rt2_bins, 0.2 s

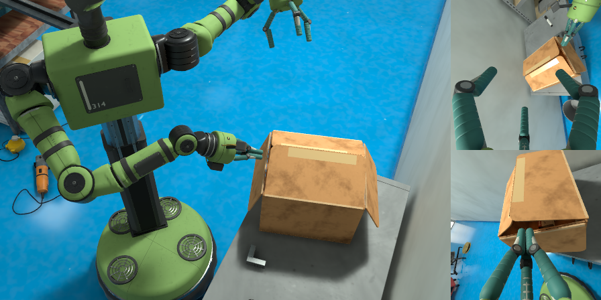R 350 339 253, 13 87 -48, 98 -18 -8, 2. L 239 468 524, 78 -8 -63, -42 -80 -42, 102. Camera 1064 -2 1236, -60 21 -77, 33 94 -1

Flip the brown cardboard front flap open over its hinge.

0 128 129 124 131 127 130 240 128 128 128 128 128 128 0
